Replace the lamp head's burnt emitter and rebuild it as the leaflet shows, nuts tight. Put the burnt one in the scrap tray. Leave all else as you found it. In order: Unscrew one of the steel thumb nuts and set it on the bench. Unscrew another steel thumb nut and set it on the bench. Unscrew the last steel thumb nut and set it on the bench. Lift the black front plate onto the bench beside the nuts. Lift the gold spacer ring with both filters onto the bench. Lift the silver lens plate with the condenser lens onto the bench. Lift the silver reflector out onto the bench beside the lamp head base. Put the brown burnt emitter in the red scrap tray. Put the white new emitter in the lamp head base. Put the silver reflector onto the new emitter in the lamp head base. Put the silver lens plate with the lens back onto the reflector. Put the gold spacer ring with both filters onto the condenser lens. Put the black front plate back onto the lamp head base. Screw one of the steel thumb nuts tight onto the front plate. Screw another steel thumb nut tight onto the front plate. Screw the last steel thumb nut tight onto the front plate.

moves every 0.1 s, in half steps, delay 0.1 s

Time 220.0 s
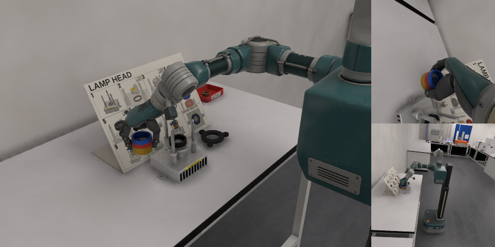C529 R472619452497599517400496502048t515515624i524578625m506578625r490542556l478541551e559575505

R570442566500514498500e568466548
R568446564500512498500e570470544
R561464557502510498500e567478538
R552490546502506498500
R534522530500504498500
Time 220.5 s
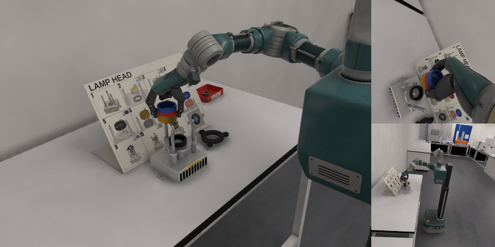C529 R489608468499599517401497513048t515515624i524578625m506578625r490542556l478541551e576570515

R518550516
R507568505500502500500
R502568500
R502560496
R500550496
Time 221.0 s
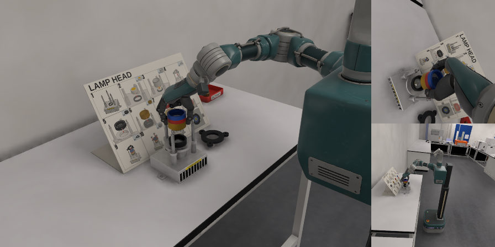C529 R492621472499599517401497514048t515515624i524578625m506578625r490542556l478541551e579579517

R500530496
hold
hold
hold
hold
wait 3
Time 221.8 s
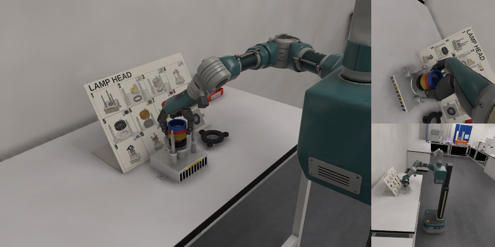C529 R492626472499599517401497514048t515515624i524578625m506578625r490542556l478541551e579581517

R500500496502500500500
R500504496
R500506496
R500508498
R500508498502500500500e498500498
R502508498e500496500
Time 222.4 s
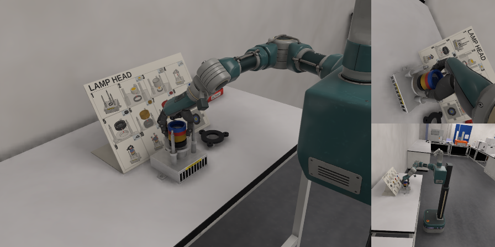C529 R492628472500598518401497514048t515515624i524578625m506578625r490542556l478541551e578582517

R502506496
hold
R500498498
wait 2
Rt501516498i499492499m500492498r500501499
Rt500505500i500497500m500497500r500501500
Rt500499500i500501500m500501500r500499500
Rt500499500i500501500m500501500r500499500
R500498496t500499500i500502500m500502500
R500494496t500498500i500502500m500502500
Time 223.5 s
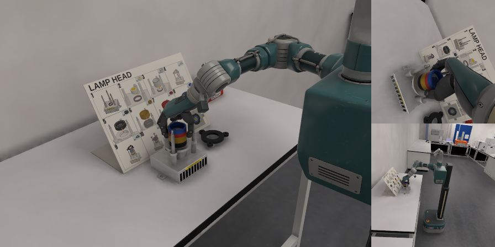C529 R492629472500598518401497514053t515512625i524580626m506579625r490542556l478541551e578581517

R500474496t500495500i500505500m500506500r500500502l500499501
R500452498t500494500i500507500m500507500r500499504
R502434498r500501505l501498505
R504428500t500499500i500502500m500502500r500499505l501499504
R509430507t500495500i500506500m500506500r500499504
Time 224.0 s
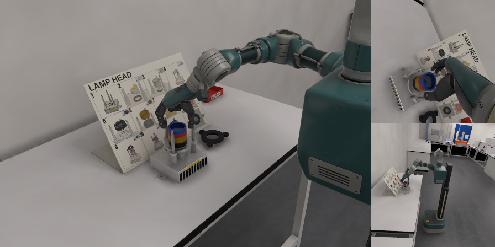C529 R493617472499598518401497514066t514506625i524587626m506587625r490541562l479539555e578575517

R516446518498500498500t500489500i500511500m500511500r500498503l500500502
R528480535496500498500t501487500i500513500m500513500r500500502e547492519
R540514550494500501500r500500502l500500502e572512528
R552544562492500501500
R557560570490500499500t500499500l500500502
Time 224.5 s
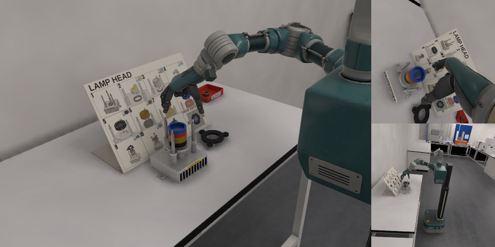C529 R500614482499599514401497514094t515492624i524601626m507601626r490540565l478539558e592575522

R557564572490500499500
R557564572490500499500
R559564570490500499500
R557566570490500499500e599526500
R552572562492500501500e582522494
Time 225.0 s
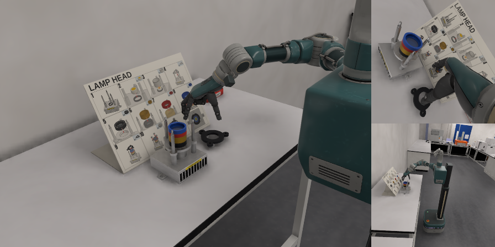C529 R515631500500600504401499514094t515492624i524601626m507601626r490540566l478539559e617585525

R542576551494500501500
R528570533496500498500
R512556515496500498500
R502532502498500500500
hold
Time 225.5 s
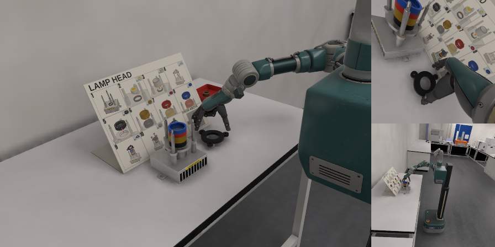C529 R521646508500600500401500514094t515492624i524601626m507601626r490540566l478539559e626590523

R502498498
hold
hold
R500514496
R500530496t500502500i500498500m500498500
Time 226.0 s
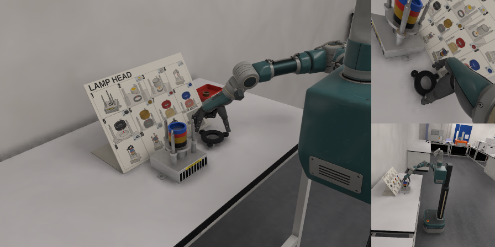C529 R521647508500600500401500514094t515492624i524601626m507601626r490540566l478539559e626590523

R500536498t500505500i500496500m500496500
R500530498i500496500m500496500
R500518498t500504500i500497500m500495500
Rt500505500i500497500m500495500
Ri500497500m500495500
